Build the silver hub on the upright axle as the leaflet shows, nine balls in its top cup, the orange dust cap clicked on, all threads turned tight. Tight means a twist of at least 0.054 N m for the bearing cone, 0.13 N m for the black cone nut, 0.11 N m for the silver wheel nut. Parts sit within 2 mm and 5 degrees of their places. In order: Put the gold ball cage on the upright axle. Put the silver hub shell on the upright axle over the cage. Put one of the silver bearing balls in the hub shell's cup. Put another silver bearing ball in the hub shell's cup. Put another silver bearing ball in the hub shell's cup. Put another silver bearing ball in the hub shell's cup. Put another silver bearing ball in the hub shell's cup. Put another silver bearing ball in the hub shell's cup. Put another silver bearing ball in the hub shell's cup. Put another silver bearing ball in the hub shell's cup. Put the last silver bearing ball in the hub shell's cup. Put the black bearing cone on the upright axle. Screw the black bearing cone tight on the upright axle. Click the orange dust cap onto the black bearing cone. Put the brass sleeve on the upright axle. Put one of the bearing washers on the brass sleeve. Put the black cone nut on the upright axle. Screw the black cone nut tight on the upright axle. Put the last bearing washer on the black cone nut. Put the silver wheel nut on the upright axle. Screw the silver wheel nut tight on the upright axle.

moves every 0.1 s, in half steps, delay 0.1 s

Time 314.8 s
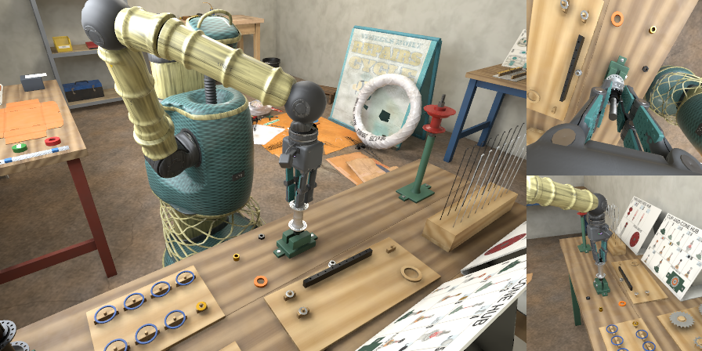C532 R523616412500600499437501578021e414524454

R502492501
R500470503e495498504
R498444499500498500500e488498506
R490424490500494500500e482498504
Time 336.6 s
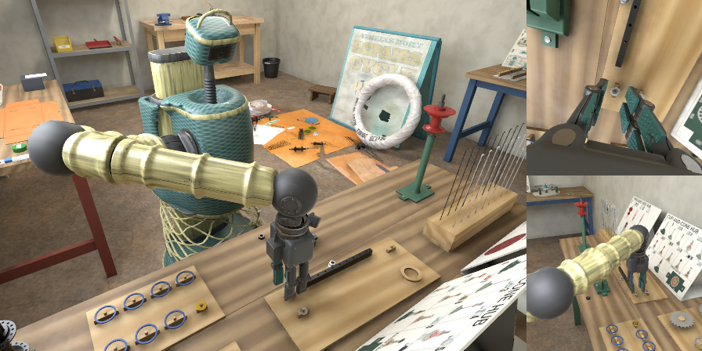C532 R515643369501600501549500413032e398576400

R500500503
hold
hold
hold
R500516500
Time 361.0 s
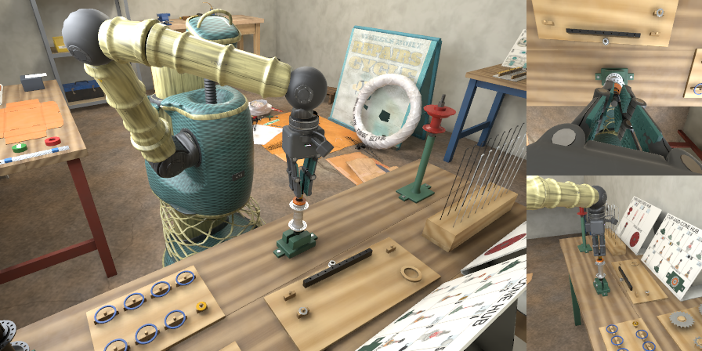C532 R523609412501600499402500481013e408529444

R499502504502612501500
R499502504502614501500e551460588
R501502506500612500500
R501502506500610500500e561470591
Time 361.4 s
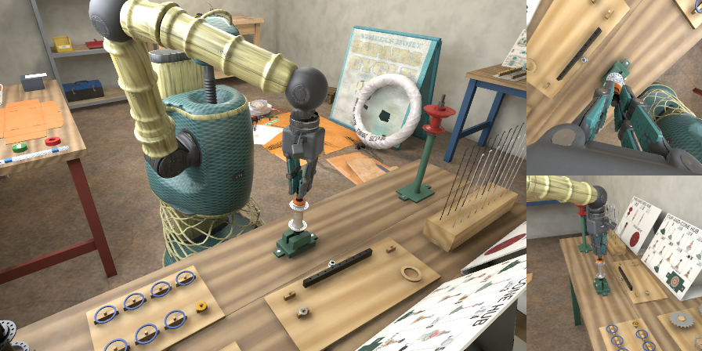C532 R523609412500600500420500560013e417520463

R502502504502604501510
R502502504502566501500
R500502503500526500500
hold
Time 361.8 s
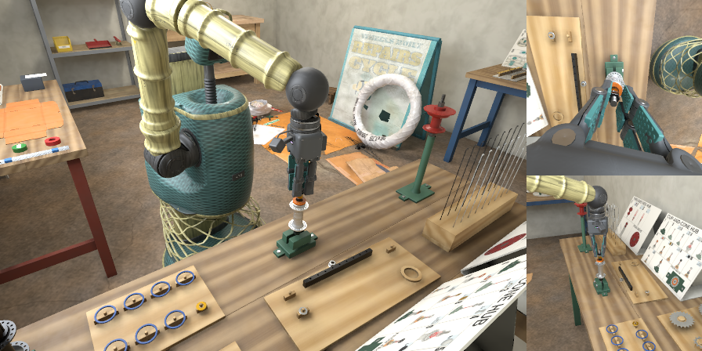C532 R524609413500600500476500597023e428515479

hold
hold
R500500503499454502500e472508461
R499500502499408502500
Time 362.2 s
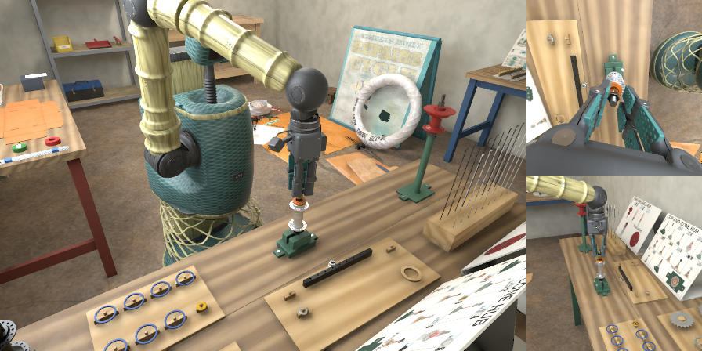C532 R523609412500600500478500598023e429515479

R498500499500390500500e439528409
R502500501500390500500
R500498500499390502500e447538408
R498498499499388502500
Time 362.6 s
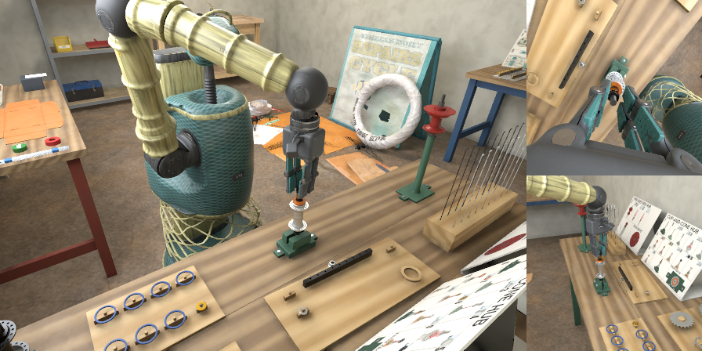C532 R523609413500600500418500557023e417520462

R498500499500390500500e459546412
R502500501500388500500
R500500500500388500500e469552420
R500500500499390502500
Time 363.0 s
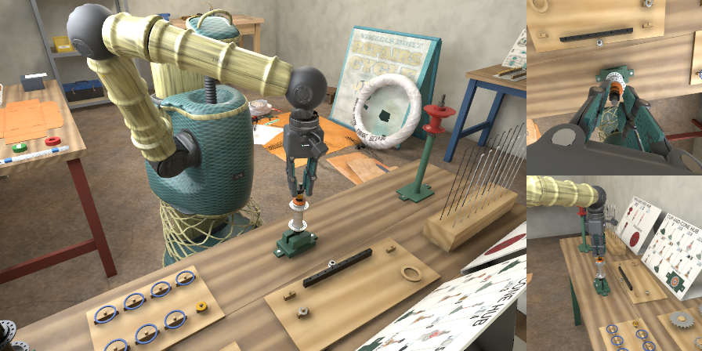C532 R523609412500600499403500478023e408530444

R500500500499390502500e481552430
R500500500499390502500
R498502499500390500500e488554437
R500500500500388500500
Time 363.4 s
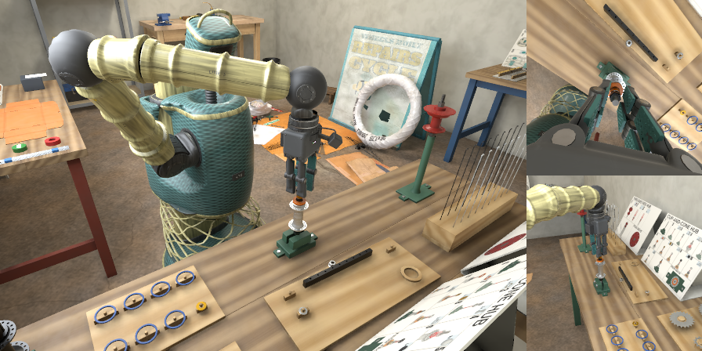C532 R523609412500600499450500413023e403541429

R502500501499388502500e496552446
R502500501499388502500
R500502500499388502500
R500500500499390502500e502546458
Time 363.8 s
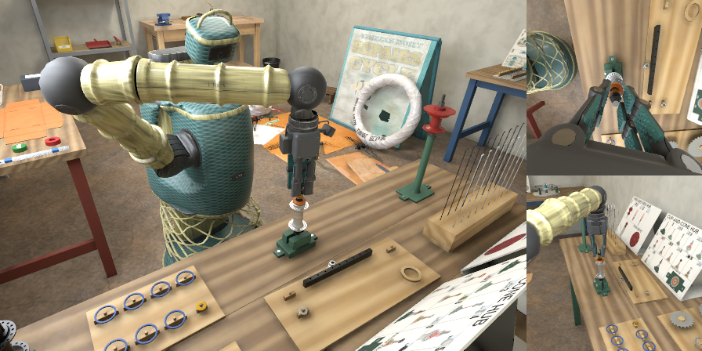C532 R523609412501600500531500405023e402552418

R502500501499390502500
R501502498499390502500
R502500501500388500500e506542467
R502498501499390502500
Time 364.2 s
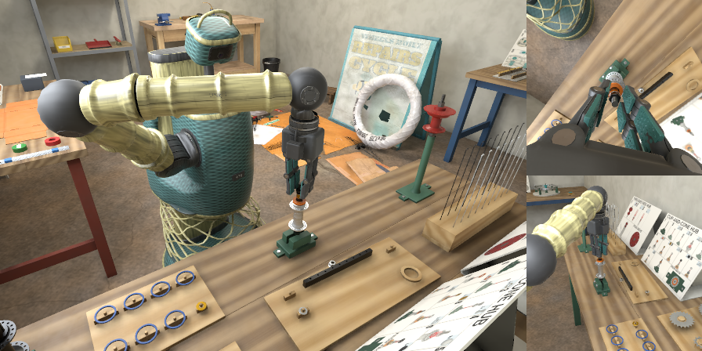C532 R523609412500600500591500458023e403560410

R501502498499390502500e511542470
R502500501499388502500
R502500501499388502500e511538473
R502500501500398500484
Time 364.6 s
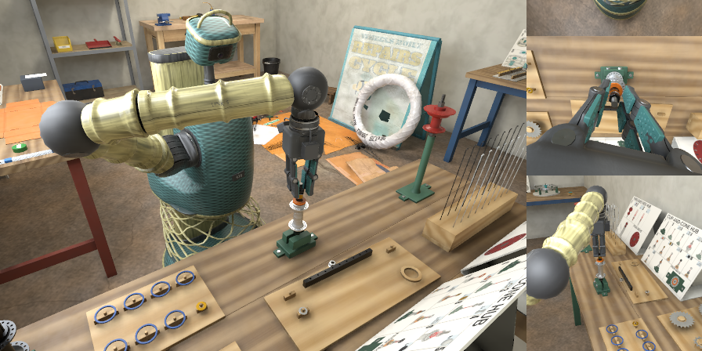C532 R523609412500600500596500529023e405569404

R502500501500436500500
R500500500500486500500
R502500501500542500500
R499500502500586500500e495476516
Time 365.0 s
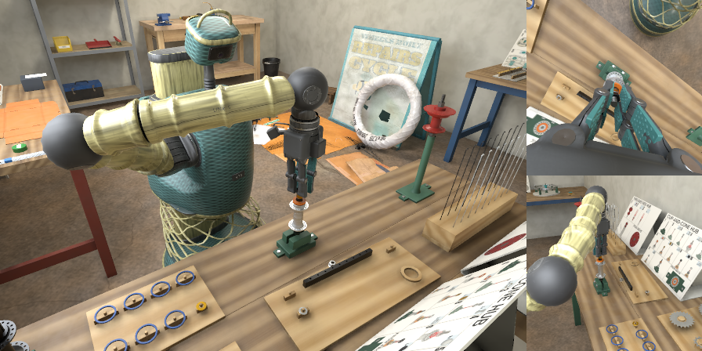C532 R524609412500600500564500577013e406573401

R499500502502608501500
R499500502503612500500
R499500502501612498500e492464527
R499500502500610500500
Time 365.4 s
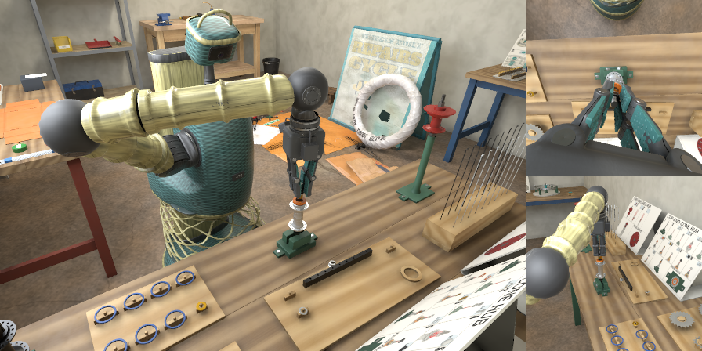C532 R523609412500600501599500515013e404567405

R499500502500612500500e494460531
R499500502500612500500
R499500502503612500500e496458535
R499500502503612500500
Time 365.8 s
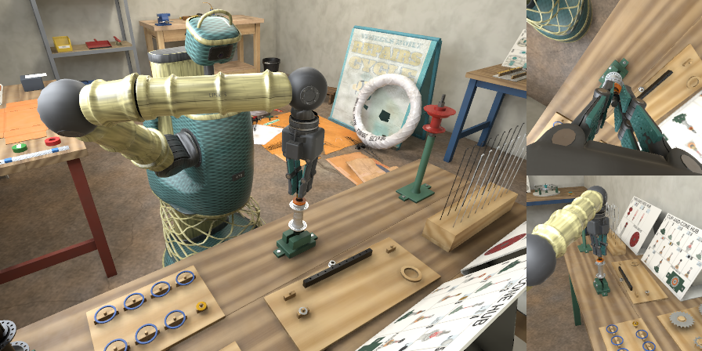C532 R523609412501600500578500437013e402558412

R498500503502610501500e499456540
R498500503502612501500
R498500503502612501500e505452549
R499500504502612501500
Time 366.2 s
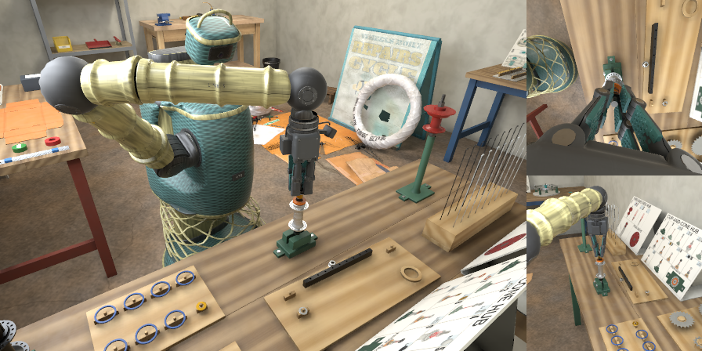C532 R523609412501600500507500400013e402549420

R499500504502612501500e510450556
R499500504502610501500
R499500504502612501500e518448565
R499500504502612501500
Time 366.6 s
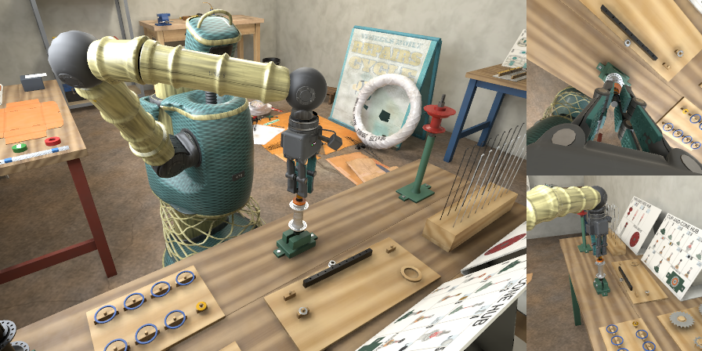C532 R523609412501600500431501428013e404538432

R499500504502612501500e526450574
R499500504500612500500
R499502504502610501500e537452582
R501502506502610501500e543456584
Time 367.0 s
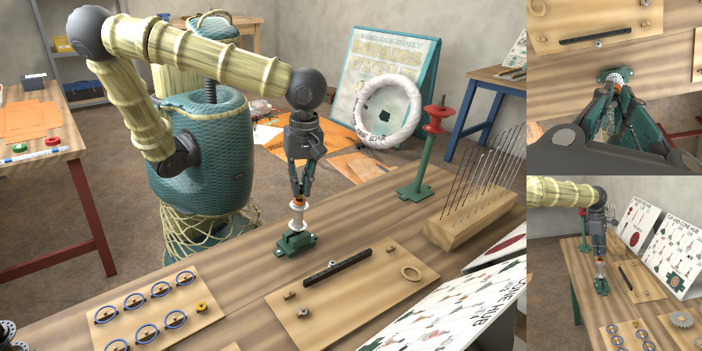C532 R523609412501600500400501502013e409528448

R501502506502612501500
R501502506502614501500e556464591
R501502506502612501500
R502502504502604501510e562476586
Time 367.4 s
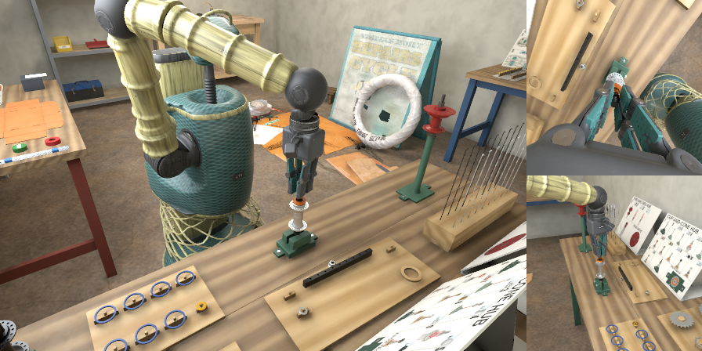C532 R523609412500600500434500575013e419519466

R502502504499564502500
R502502504499524502500
hold
hold
